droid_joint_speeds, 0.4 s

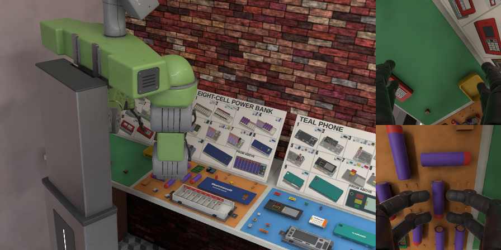R joints -51 10 30 64 133 131 74, 371 175 17, -1 2 -100, -34 94 2, 21, tips 18 -18 131, 18 18 131, -18 19 130, -18 -18 131. L joints 45 -32 85 59 121 146 -127, 338 456 111, 0 0 -100, 92 -39 0, 126, tips 18 74 147, 18 -74 147, -18 -74 147, -18 74 147. Torso joints 714. Base. Camera -628 -1095 1029, 58 68 -45, 77 -64 4

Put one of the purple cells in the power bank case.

[0.01, 0.01, -0.07, 0.01, 0.10, -0.12, 0.07, 0.83, 0.000, 0.000, 0.000, 0.000, 0.000, 0.000, 0.000, 0.000, 0.000, 0.000, 0.000, 0.000, 0.00, 0.00, 0.00, 0.00, 0.00, 0.00, 0.00, 0.00, 0.000, 0.000, 0.000, 0.000, 0.000, 0.000, 0.000, 0.000, 0.000, 0.000, 0.000, 0.000, 0.000, 0.000, 0.000, 0.000]
